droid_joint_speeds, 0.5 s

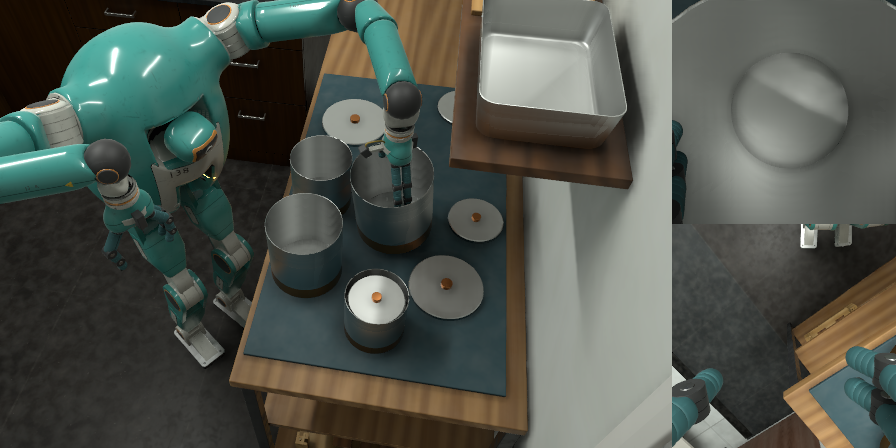R joints 125 89 -91 123 118 -90 -32, 353 -258 1113, 0 0 -100, 0 100 0, 82, tips 0 -50 146, 12 49 147, -12 49 147. L joints 110 61 -91 77 109 -87 4, 550 249 1042, -2 1 -100, -84 54 2, 126, tips 0 83 139, 12 -75 147, -12 -75 148. Torso joints 473. Base. Camera 1077 -494 2051, -42 45 -79, 73 69 0

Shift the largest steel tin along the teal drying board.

[0.00, 0.00, 0.00, 0.00, 0.00, 0.00, 0.00, 0.34, 0.000, 0.000, 0.000, 0.000, 0.000, 0.000, 0.000, 0.000, 0.000, -0.09, 0.03, 0.07, -0.09, 0.13, 0.03, -0.12, 0.00, 0.000, -0.006, 0.009, 0.000, -0.018, -0.010, 0.000, 0.002, 0.002, 0.000, 0.000, 0.000, 0.000]
